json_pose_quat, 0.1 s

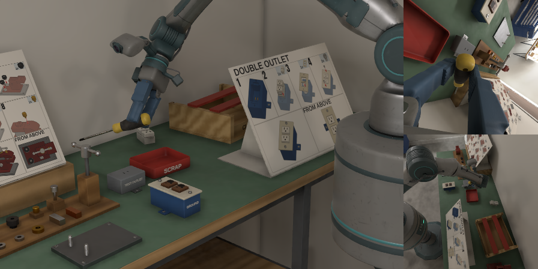R 593 339 1017, -23 63 -75, -29 69 67, 32. Base. Camera -756 1248 1555, 72 -60 -34, -65 -76 -1
{"arm": {"position": [0.593, 0.339, 1.017], "rotation": [0.055, 0.177, -0.917, -0.353], "gripper": 0.032}, "base": [0.000, 0.000, 0.000]}

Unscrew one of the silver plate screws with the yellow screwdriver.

{"arm": {"position": [0.565, 0.354, 1.040], "rotation": [0.109, 0.035, -0.919, -0.378], "gripper": 0.000}}
